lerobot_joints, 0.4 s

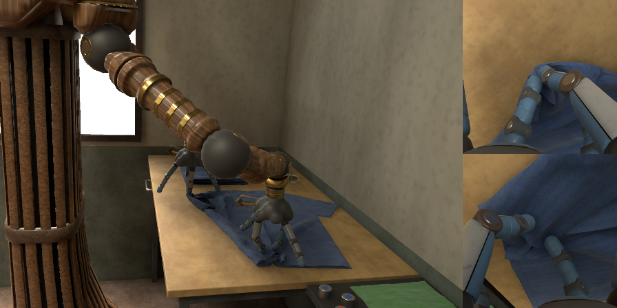R joints 54 66 -113 104 60 -76 34, 588 -227 831, 0 0 -100, 91 40 0, 26, tips 0 -23 179, 140 0 163, 0 23 179, -146 0 158. L joints 71 71 -130 133 48 -77 -16, 388 253 858, 0 0 -100, 0 100 0, 0, tips 0 10 182, 121 0 175, 0 -8 183, -121 0 175. Torso joints 456. Base. Camera 141 -1437 1484, 23 94 -26, 97 -22 7
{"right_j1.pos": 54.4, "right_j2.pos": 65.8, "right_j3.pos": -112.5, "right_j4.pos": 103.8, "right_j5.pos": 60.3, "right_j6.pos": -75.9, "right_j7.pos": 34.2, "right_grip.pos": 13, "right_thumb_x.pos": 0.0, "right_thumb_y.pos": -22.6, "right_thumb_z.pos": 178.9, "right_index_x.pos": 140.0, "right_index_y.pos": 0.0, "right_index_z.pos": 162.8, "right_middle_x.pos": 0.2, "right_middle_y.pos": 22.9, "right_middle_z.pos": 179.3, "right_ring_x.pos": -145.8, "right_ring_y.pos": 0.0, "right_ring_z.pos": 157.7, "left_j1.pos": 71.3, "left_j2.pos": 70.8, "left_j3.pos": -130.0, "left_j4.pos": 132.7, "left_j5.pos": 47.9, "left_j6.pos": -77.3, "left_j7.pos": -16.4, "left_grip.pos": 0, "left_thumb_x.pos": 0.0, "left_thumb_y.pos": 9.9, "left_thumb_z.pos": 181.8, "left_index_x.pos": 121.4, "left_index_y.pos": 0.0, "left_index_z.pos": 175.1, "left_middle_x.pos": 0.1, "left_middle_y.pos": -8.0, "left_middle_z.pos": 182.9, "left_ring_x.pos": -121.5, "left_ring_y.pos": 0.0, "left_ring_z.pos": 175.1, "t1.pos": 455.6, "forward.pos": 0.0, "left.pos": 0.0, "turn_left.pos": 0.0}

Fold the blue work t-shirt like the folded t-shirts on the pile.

{"right_j1.pos": 54.3, "right_j2.pos": 65.7, "right_j3.pos": -112.6, "right_j4.pos": 103.6, "right_j5.pos": 60.2, "right_j6.pos": -75.8, "right_j7.pos": 34.1, "right_grip.pos": 5, "right_thumb_x.pos": 0.0, "right_thumb_y.pos": -14.6, "right_thumb_z.pos": 178.8, "right_index_x.pos": 145.6, "right_index_y.pos": 0.0, "right_index_z.pos": 157.1, "right_middle_x.pos": 0.2, "right_middle_y.pos": 13.6, "right_middle_z.pos": 178.9, "right_ring_x.pos": -146.4, "right_ring_y.pos": 0.0, "right_ring_z.pos": 157.8, "left_j1.pos": 71.3, "left_j2.pos": 70.8, "left_j3.pos": -130.0, "left_j4.pos": 132.7, "left_j5.pos": 47.9, "left_j6.pos": -77.3, "left_j7.pos": -16.4, "left_grip.pos": 0, "left_thumb_x.pos": 0.0, "left_thumb_y.pos": -28.0, "left_thumb_z.pos": 153.3, "left_index_x.pos": 121.4, "left_index_y.pos": 0.0, "left_index_z.pos": 175.2, "left_middle_x.pos": 0.1, "left_middle_y.pos": 47.0, "left_middle_z.pos": 138.7, "left_ring_x.pos": -121.4, "left_ring_y.pos": 0.0, "left_ring_z.pos": 175.2, "t1.pos": 455.6, "forward.pos": 0.0, "left.pos": 0.0, "turn_left.pos": 0.0}
